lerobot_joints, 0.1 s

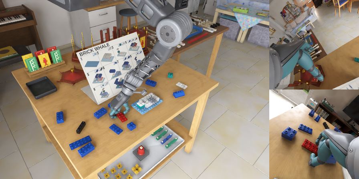R joints 30 62 -118 103 -114 44 57, -6 -340 -3, 0 0 -100, -99 12 0, 27, tips 16 18 106, 16 77 108, 6 44 74, -10 40 66. L joints 69 17 -84 112 34 -97 88, 457 -51 378, 0 0 -100, -100 0 0, 96, tips 15 12 123, 21 -106 124, 4 -106 125, -13 -107 122. Torso joints 537. Base. Camera -417 -931 747, 51 59 -62, 76 -65 0
{"right_j1.pos": 30.1, "right_j2.pos": 62.2, "right_j3.pos": -118.0, "right_j4.pos": 102.6, "right_j5.pos": -114.2, "right_j6.pos": 44.0, "right_j7.pos": 57.5, "right_grip.pos": 28, "right_thumb_x.pos": 16.4, "right_thumb_y.pos": 17.9, "right_thumb_z.pos": 106.2, "right_index_x.pos": 16.1, "right_index_y.pos": 76.7, "right_index_z.pos": 107.7, "right_middle_x.pos": 6.2, "right_middle_y.pos": 43.7, "right_middle_z.pos": 74.2, "right_ring_x.pos": -9.9, "right_ring_y.pos": 40.5, "right_ring_z.pos": 66.0, "left_j1.pos": 68.9, "left_j2.pos": 17.2, "left_j3.pos": -83.8, "left_j4.pos": 112.0, "left_j5.pos": 33.9, "left_j6.pos": -97.3, "left_j7.pos": 87.7, "left_grip.pos": 100, "left_thumb_x.pos": 15.1, "left_thumb_y.pos": 12.0, "left_thumb_z.pos": 123.1, "left_index_x.pos": 21.1, "left_index_y.pos": -105.7, "left_index_z.pos": 124.2, "left_middle_x.pos": 4.0, "left_middle_y.pos": -106.3, "left_middle_z.pos": 125.3, "left_ring_x.pos": -12.5, "left_ring_y.pos": -106.8, "left_ring_z.pos": 121.6, "t1.pos": 536.9, "forward.pos": 0.0, "left.pos": 0.0, "turn_left.pos": 0.0}

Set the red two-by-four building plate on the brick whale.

{"right_j1.pos": 30.0, "right_j2.pos": 61.8, "right_j3.pos": -117.9, "right_j4.pos": 101.9, "right_j5.pos": -113.6, "right_j6.pos": 43.8, "right_j7.pos": 56.9, "right_grip.pos": 29, "right_thumb_x.pos": 16.5, "right_thumb_y.pos": 17.7, "right_thumb_z.pos": 106.0, "right_index_x.pos": 16.1, "right_index_y.pos": 76.9, "right_index_z.pos": 107.9, "right_middle_x.pos": 6.1, "right_middle_y.pos": 43.8, "right_middle_z.pos": 73.8, "right_ring_x.pos": -9.9, "right_ring_y.pos": 40.5, "right_ring_z.pos": 66.1, "left_j1.pos": 68.9, "left_j2.pos": 17.2, "left_j3.pos": -83.8, "left_j4.pos": 112.0, "left_j5.pos": 33.9, "left_j6.pos": -97.3, "left_j7.pos": 87.7, "left_grip.pos": 100, "left_thumb_x.pos": 15.1, "left_thumb_y.pos": 12.0, "left_thumb_z.pos": 123.1, "left_index_x.pos": 21.1, "left_index_y.pos": -105.7, "left_index_z.pos": 124.2, "left_middle_x.pos": 4.0, "left_middle_y.pos": -106.3, "left_middle_z.pos": 125.3, "left_ring_x.pos": -12.5, "left_ring_y.pos": -106.8, "left_ring_z.pos": 121.6, "t1.pos": 536.7, "forward.pos": -0.2, "left.pos": 0.0, "turn_left.pos": 0.0}
